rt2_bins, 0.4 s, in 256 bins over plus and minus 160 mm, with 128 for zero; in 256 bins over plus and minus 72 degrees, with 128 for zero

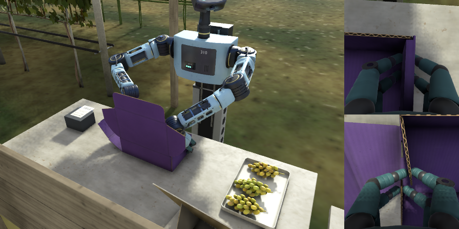R 488 -176 62, 7 1 -100, 1 100 1, 3, tips 19 4 123, 19 23 129, -19 9 126, -19 -10 126. L 438 98 33, -50 1 -87, -2 100 2, 4, tips 19 17 129, 19 -4 128, -19 -5 128, -19 15 129. Base. Camera 1342 542 856, -73 -42 -53, -49 87 -1

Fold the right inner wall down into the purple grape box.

0 117 92 176 146 133 128 181 128 109 134 128 129 129 128 137 132 128 120 132 128 128 128 128 128 128 255 128 128 128 128 128 128 128 128 128 128 128 128 128 128 128
